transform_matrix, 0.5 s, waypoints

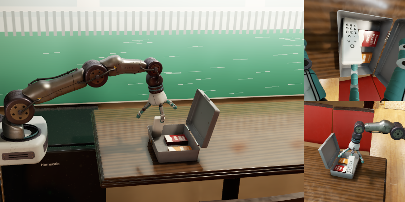R 603 90 1145, 19 3 -98, 89 -42 16, 118, tips 0 -94 106, 79 46 109, -10 6 123. Camera 253 -1485 1830, 18 92 -35, 98 -18 3
matrix: 0.408 0.894 0.187 0.603 0.907 -0.420 0.029 0.090 0.105 0.158 -0.982 1.145; gripper: 0.118; thumb: 0.000 -0.094 0.106; index: 0.079 0.046 0.109; middle: -0.010 0.006 0.123

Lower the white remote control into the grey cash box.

matrix: 0.408 0.894 0.186 0.602 0.907 -0.420 0.027 0.073 0.102 0.158 -0.982 1.123; index: 0.080 0.047 0.107; middle: -0.010 0.005 0.123
